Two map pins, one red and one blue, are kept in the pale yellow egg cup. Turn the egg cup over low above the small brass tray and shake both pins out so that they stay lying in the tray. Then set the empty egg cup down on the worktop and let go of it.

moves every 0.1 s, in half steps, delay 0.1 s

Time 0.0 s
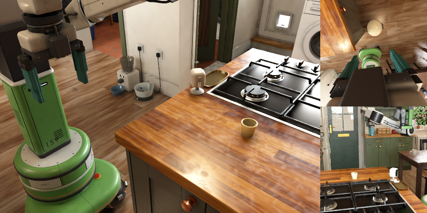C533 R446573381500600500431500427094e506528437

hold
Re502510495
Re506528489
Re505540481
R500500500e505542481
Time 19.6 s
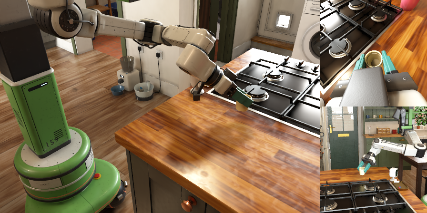C533 R569627440583556499504494400048e493592517

R504546471
R500532489
R500518496
R500508500
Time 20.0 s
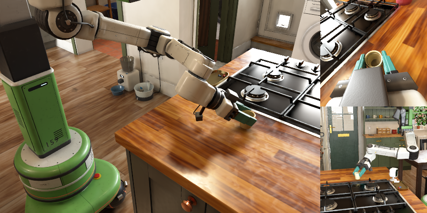C533 R570635434585553503503500400048e494596512

hold
hold
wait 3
R501498504
hold
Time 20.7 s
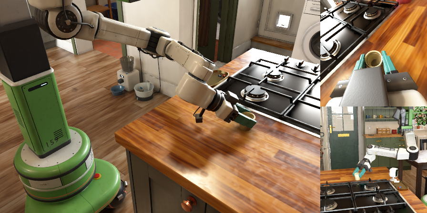C533 R570636434585553503503500400048e494596512

hold
hold
R500500500500500500519
hold
hold
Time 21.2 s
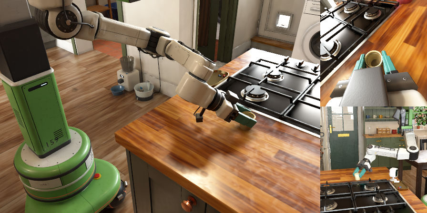C533 R571636434585553503503500400050e494596512

hold
hold
hold
R497498499500500500528
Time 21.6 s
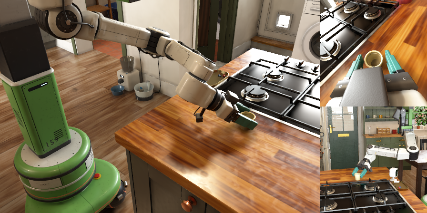C533 R571636434585553503503500400067e494596512

R491492499
R483484500
R468470500
R454458498e501482513
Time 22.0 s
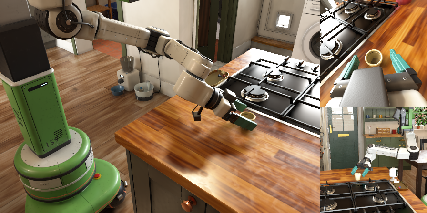C533 R567632434585553503503500400094e493595513

R447446497
R446442499
R451442500
R457446500e508476505
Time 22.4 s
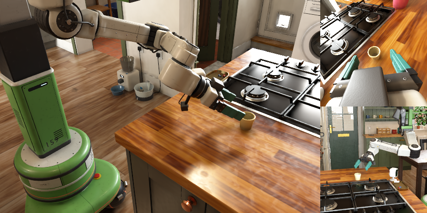C533 R556620434585553503503500400094e494591515

R470458499
R481474501
R491488499
hold
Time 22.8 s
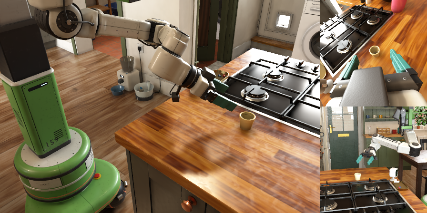C533 R551614434585553503503500400094e495588516

hold
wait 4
R499498498
hold
hold
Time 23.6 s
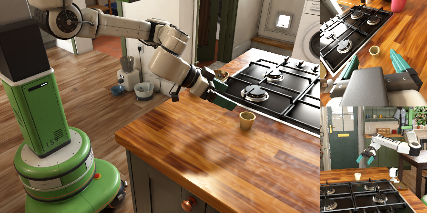C533 R551614434585553503503500400094e495588515

R500500500
hold
hold
hold
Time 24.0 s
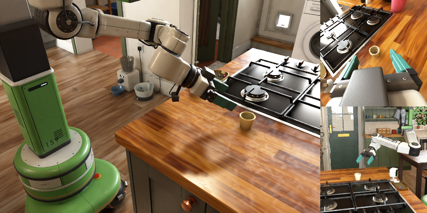C533 R551614433585553503503500400094e495588515

hold
hold
hold
hold
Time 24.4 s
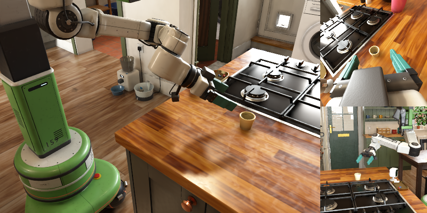C533 R551614433585553503503500400094e495588515

done
